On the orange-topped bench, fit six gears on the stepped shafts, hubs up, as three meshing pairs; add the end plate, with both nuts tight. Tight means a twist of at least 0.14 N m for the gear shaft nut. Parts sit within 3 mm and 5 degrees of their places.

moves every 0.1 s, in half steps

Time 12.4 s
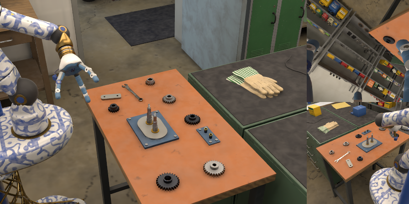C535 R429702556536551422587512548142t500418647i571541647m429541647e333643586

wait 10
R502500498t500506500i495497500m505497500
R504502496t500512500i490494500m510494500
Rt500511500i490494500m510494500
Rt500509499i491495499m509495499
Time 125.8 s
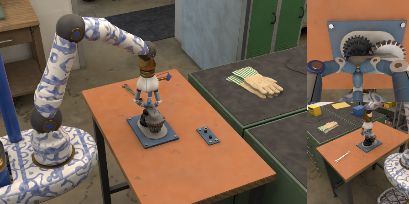C535 R488746595500600500486500401008t500488632i511506633m491505632e429642557

R500500500500494500500t500499500i500501500m499500500
R500500500500492500500t500498500i501501500m499501500
R500500500500490500500t500498500i502501500m498501500
R500500500500476500500t500497500i502501500m497502500
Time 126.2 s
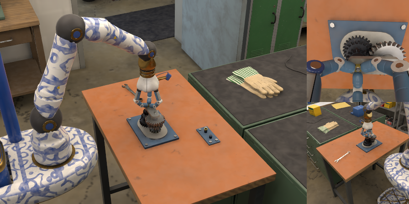C535 R488746595499600500491500400011t500486632i512507633m490506632e429642557

R500500500500456500500t500496500i504502500m496502500
R500500500500430500500t500497500
R500500500500406500500m497502500
R500500500500394500500i501500499
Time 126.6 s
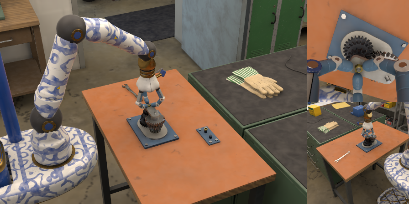C535 R487746595500600500529500404018t500482633i516509633m486507632e430642556

R500500500500392500500
R500500500500392500500
R500500500500392500500
R500500500500392500500e512502483
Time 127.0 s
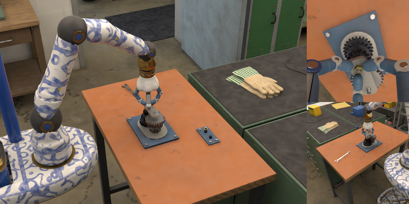C535 R488747595500600500593500462020t500482633i516509632m485509632e431642554

R500498500500392500500
R502498500500392500500
R500500500498392500500
R500500500498392500500
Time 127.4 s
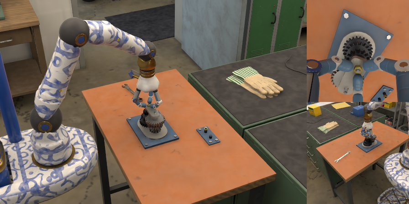C535 R488746596500600500592500540020t500482633i516509632m485509632e433643551

R500500500500394500500
R500500500500394502500
R500500500498392502500
R500500500498392500500e516506479
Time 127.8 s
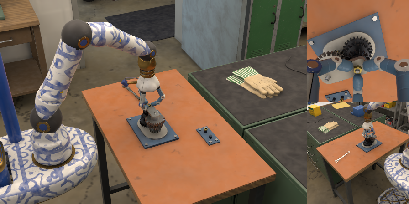C535 R488746595500600500537501593020t500482633i516509632m485509632e435643548

R500500500500392500500
R500500500500392500500
R500500502500392500500
R500500500500392500500
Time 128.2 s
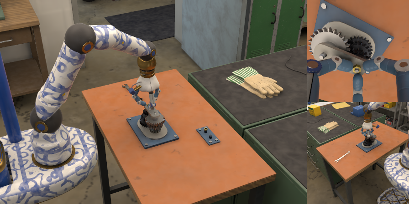C535 R487746596500600500459500591020t500482633i516509632m485509632e438645544

R500500498500400500500
R500498500500436500500
hold
hold
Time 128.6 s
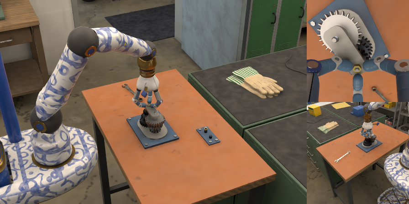C535 R488746596500600500421500562020t500482633i516509632m485509632e440646541

R500500500500500500500
hold
Rt500503500i498499500m502499500
R502500498500504500500t500505500i496498500m504498500
R504500498500506500500t500505500
R504500500500508500500t500504500i496498500m504498500
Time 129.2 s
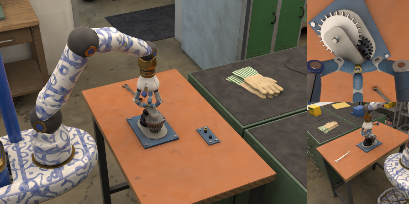C535 R488746596500600500423500563013t500486633i513507632m487507632e441646541

R500500500500510500500t500504500i496498500m504498500
R500500500500524500500t500499500i500501500m504498500
R500500500500542500500t500500499i499500500m500499500
R500500500500572500500t500508494i489494492m510494492
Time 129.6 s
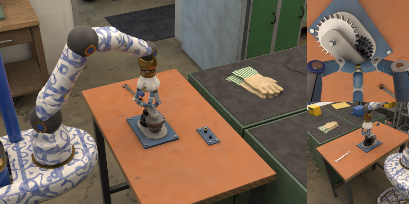C535 R488746596500600500435500576010t500487633i513507633m490506633e440646542

R500500500500596500500t500516488i479488482m518489482
R500500500500606500500t500520484i475486474m524486474
R500500500500608500500
R500500500500610500500
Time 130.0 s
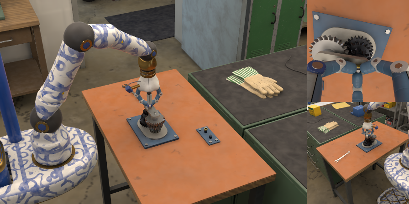C535 R488747595500600500504500600007t500489632i510507632m490505632e436644547

R500500502500610500500i476484474
R500500502500608498500e491496511
R500500502502608498500
R502500502502608500500
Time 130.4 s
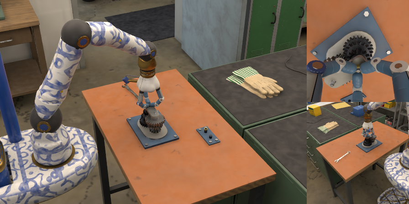C535 R488747595500600500574500567007t500489632i510507632m490505632e434643549

R502500502500608500500
R502500502500610500500
R502500500500610498500
R502500500502608498500
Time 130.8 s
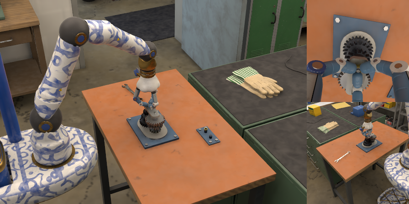C535 R488747595500600499600500493007t500489632i510507632m490505632e432643553

R502500500502608500500
R502500500500610500500
R502500500500610500500
R502500500500608498500
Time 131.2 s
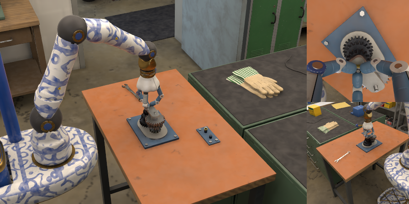C535 R488747595500600500565500424007t500489632i510507632m490505632e430642555

R502500500500608500500
R502500500500608500500i477483474m525488473
R502500498500606500500
R502500498500592498500
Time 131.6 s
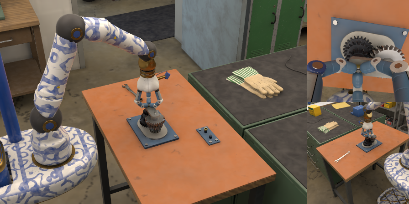C535 R488747595500600500492500400007t500489632i511507632m490505632e429642558

R502500498500574500500
R502500498500542500500
R504500498500516500500
hold
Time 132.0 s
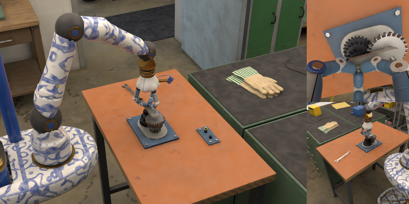C535 R488747596500600500459500409008t500488632i512506633m491507632e428642559

hold
R500500500
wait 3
Rt500512491i483489485m516490485
Rt500502499i496498498m503498498
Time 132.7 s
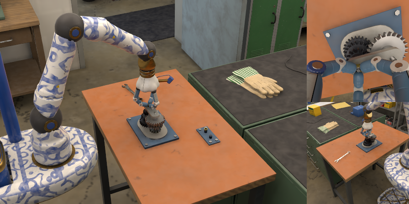C535 R488746595500600500459500409008t500488633i512506633m491507632e428642559

Rt500499500i501500500m499500500
Rt500498500i501501500m499501500
Rt500497500i502501500m498501500
Rt500497500i502502500m497502500
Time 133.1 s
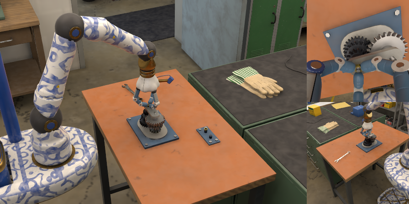C535 R488747595500600500459500409012t500486633i514507633m489508632e428642559

Rt500493500i506504500m492504500
Ri504503500m493503500
hold
hold
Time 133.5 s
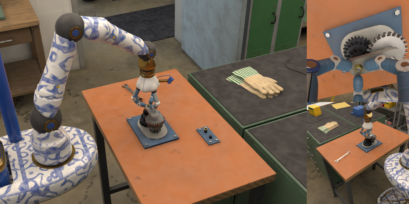C535 R488747596500600500459500409025t500480633i518510633m482511632e428642559

R502492498500494500500
R502470496500482498500
R511458495501462494500
R531468489499438488500
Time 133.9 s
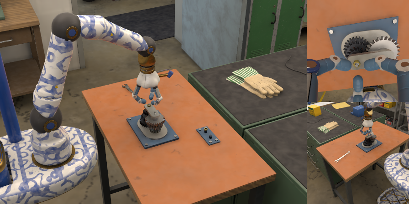C535 R490741595503600501478501403025t500479633i518510633m482511632e426641557

R552486485499420486500
R562496482497414486500
R564498480493414485500
R564500480492414483500
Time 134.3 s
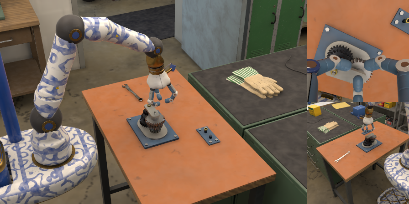C535 R501740591511599503531499405025t500479633i518510633m482511632e429642555

R564500480492414481500
R564500480490414481500
R564500480486416481500
R562504482484416480500
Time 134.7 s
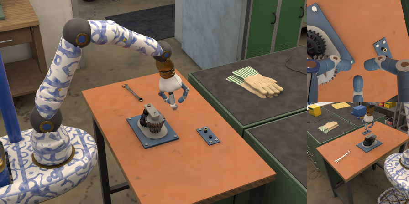C535 R517740587522597506584483449025t500479633i518510633m482511632e435644553

R560508482482416480500
R556516481480416480500
R554520483478418478500
R550526485476418478500e533518475
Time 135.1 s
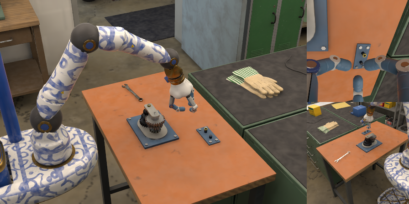C535 R529744584532594508594467509025t500479633i518510633m482511632e441647549

R546534486474418477500e535520473
R544540486472420477500
R537542488472424477500
R529542491474434479500
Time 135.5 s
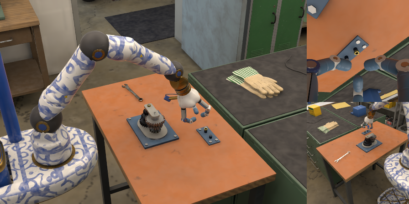C535 R538752581541590511567462564025t500479633i518510633m482511632e449651544

R521534492479452484500
R510518497489476491500
R502504500496492498500
hold
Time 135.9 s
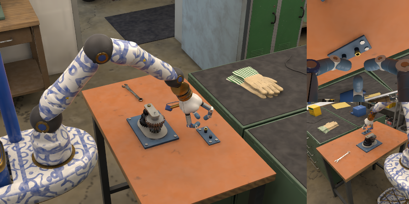C535 R540755580544589512553464577025t500479633i518510633m482511632e452654544

hold
R508506501497500510500
R516512504494500522500
R524520504491500529500
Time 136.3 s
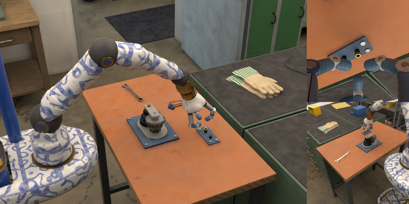C535 R542757581535593509556471578025t500479633i518510633m482511632e455657543

R525522506491500533500
R523526506491500535500
R518528506491498535500
R510528503491498531500
